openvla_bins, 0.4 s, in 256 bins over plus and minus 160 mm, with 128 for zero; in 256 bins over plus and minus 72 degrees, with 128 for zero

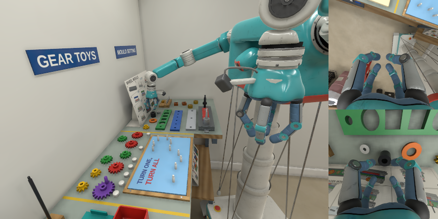R -87 -20 1129, 0 89 45, -83 25 -50, 48, tips 0 -31 123, 31 0 123, 0 31 123, -31 0 123. L 190 47 305, 6 93 37, -76 -20 62, 21, tips 0 18 123, 18 0 123, 0 -17 123, -17 0 123. Base. Camera 477, -7 -92 -37

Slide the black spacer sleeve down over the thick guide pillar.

130 144 133 128 128 128 98 128 128 128 128 128 128 128 128 128 128 128 128 128 128 128 128 128 128 44 128 128 128 128 128 128 128 128 128 128 128 128 128 128 128
